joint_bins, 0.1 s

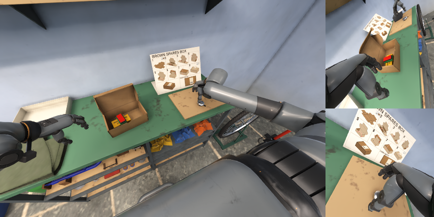R joints -10 78 -4 119 44 -60 56, 515 -448 125, -1 0 -100, 94 -34 -1, 83, tips 17 -3 124, 28 96 125, 6 96 124, -17 96 121. L joints 2 88 -9 139 76 -46 4, 471 219 185, 11 -1 -99, -67 74 -8, 59, tips 16 -9 124, 27 -84 125, 6 -85 124, -16 -84 121. Torso joints 717. Base. Head -24 50. Camera 121 -31 608, 60 -26 -76, -40 -92 0

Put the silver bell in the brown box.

127 126 127 118 129 134 123 219 128 128 128 128 128 128 128 128 128 128 128 128 128 128 128 128 128 128 128 158 128 128 128 128 128 128 128 128 128 128 128 128 128 128 128 128 128 128
